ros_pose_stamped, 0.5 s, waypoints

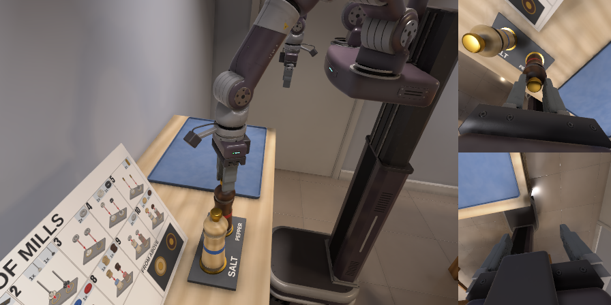R 266 -211 1064, 0 0 -100, 0 -100 0, 94. L 410 489 1015, 0 0 -100, 47 -88 0, 33. Base. Camera 346 1034 1431, 9 -85 -52, -98 -16 8
right_pose: {position: {x: 0.2659, y: -0.2109, z: 1.0640}, orientation: {x: -1.000, y: -0.001, z: 0.001, w: 0.002}}
right_gripper: {position: 0.0940}
left_pose: {position: {x: 0.4100, y: 0.4888, z: 1.0154}, orientation: {x: 0.970, y: 0.242, z: 0.000, w: 0.002}}
left_gripper: {position: 0.0332}
base: {forward: 0.0000, left: 0.0000, turn_left: 0.000}

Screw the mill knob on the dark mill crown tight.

right_pose: {position: {x: 0.2660, y: -0.2106, z: 1.0639}, orientation: {x: -1.000, y: 0.000, z: 0.001, w: 0.000}}
left_pose: {position: {x: 0.4092, y: 0.4886, z: 1.0153}, orientation: {x: 0.971, y: 0.240, z: 0.000, w: 0.001}}
left_gripper: {position: 0.0002}
base: {forward: 0.0000, left: -0.0008, turn_left: 0.000}
